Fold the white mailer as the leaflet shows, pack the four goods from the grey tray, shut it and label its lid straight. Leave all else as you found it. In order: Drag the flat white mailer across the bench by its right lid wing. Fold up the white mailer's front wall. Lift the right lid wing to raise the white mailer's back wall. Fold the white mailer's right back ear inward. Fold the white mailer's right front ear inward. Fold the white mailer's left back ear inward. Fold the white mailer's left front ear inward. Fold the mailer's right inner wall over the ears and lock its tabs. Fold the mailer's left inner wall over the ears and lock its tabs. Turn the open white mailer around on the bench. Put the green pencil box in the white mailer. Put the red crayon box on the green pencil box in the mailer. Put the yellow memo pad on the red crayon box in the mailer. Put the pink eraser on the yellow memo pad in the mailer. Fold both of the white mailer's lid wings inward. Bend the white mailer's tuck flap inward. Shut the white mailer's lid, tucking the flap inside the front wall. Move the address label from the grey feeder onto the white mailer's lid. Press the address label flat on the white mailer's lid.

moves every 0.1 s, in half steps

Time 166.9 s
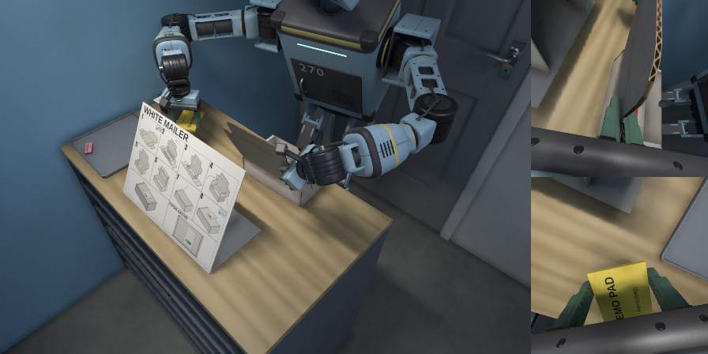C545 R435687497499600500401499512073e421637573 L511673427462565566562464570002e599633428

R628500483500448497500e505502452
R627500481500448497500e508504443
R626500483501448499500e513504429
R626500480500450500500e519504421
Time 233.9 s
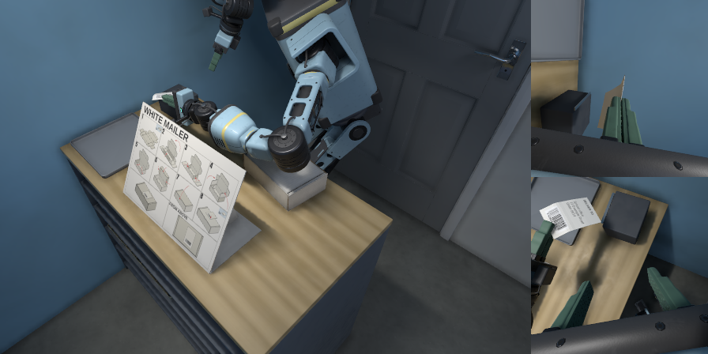C545 R456651538457590508519500598076e460588606 L415670514425510565498401513000e514655428

L504498484
hold
hold
hold
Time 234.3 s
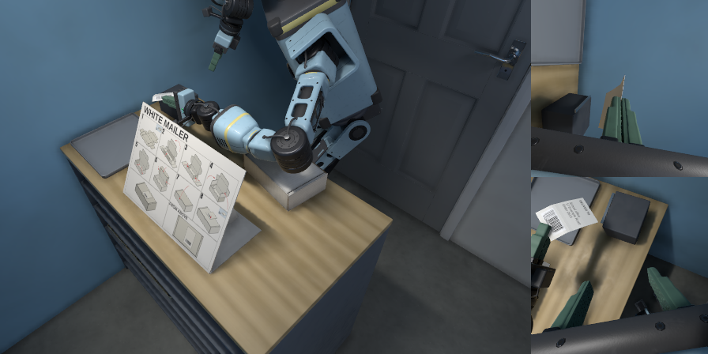C545 R456651538457590508519500598076e460588606 L415670512422510562497401514000e516655428

hold
B500500502
L499500501 B499499508
B498498515
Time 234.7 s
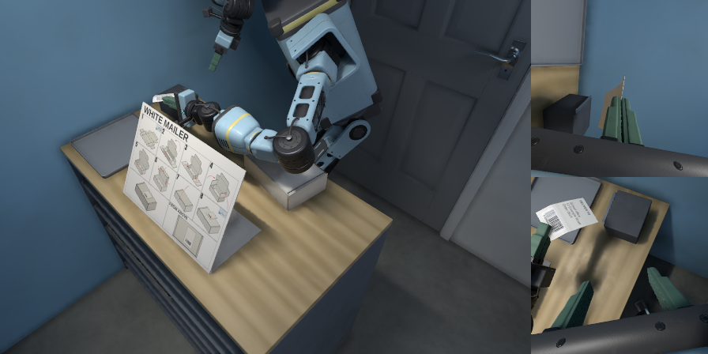C545 R456651537457590508518500598076e459588605 L416670510422510561497401513000e518656427

B497497522
B496496529
B495496537
B495495543
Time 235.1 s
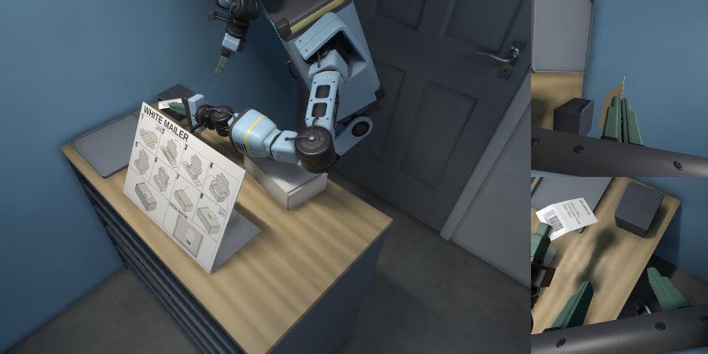C545 R462651530456590503507500600076e458588599 L424670499416510553496401513000e531656427

B494494549
B493493554
B492493559
B492492564
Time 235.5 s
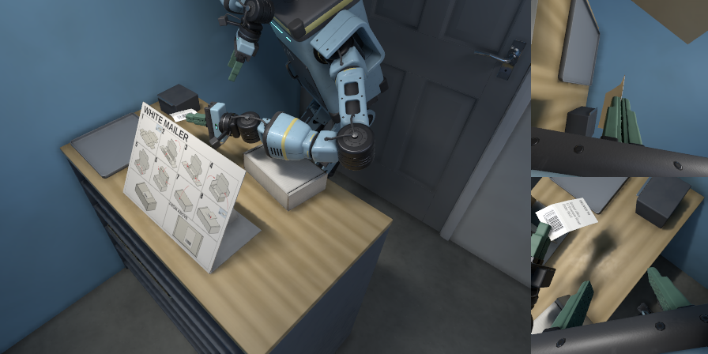C545 R473651519456590496490500600076e457588587 L441670482408510538494401512000e557656429

B492491569
B491491573
B491491576
B490490579
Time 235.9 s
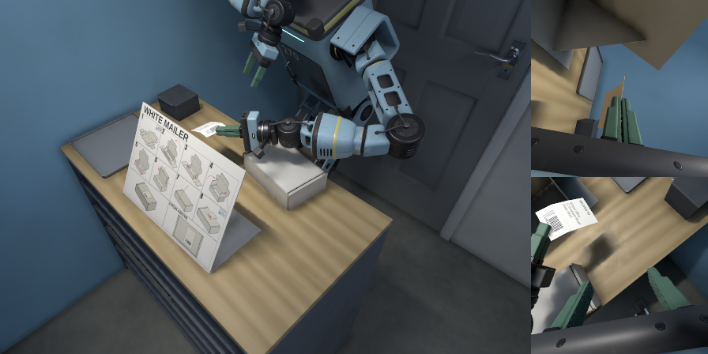C545 R489651507458590486468500595076e458588571 L467670465402510516491401510000e591656439

B490489581
B490489582
B490490582
B490490583
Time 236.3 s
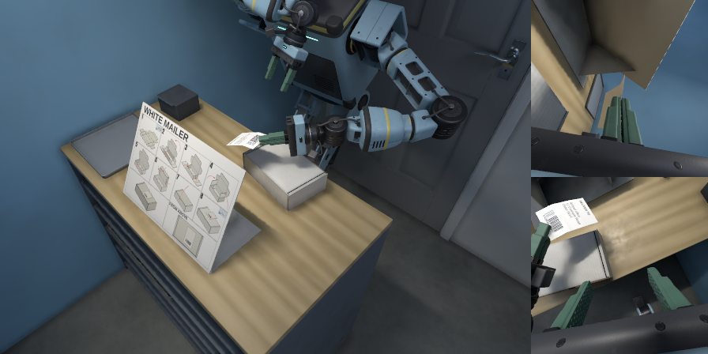C545 R510651500463590476445500584076e464588554 L499670453401510491489401508000e626656459

B490490582
B490490581
B490490579
B491490577
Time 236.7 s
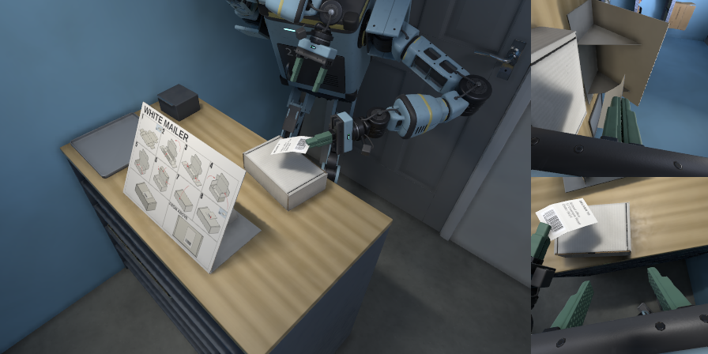C545 R529651498469590469428500570076e474588538 L528670449405510469487401505000e654656487

B491490574
B491491570
B492492566
B493492561
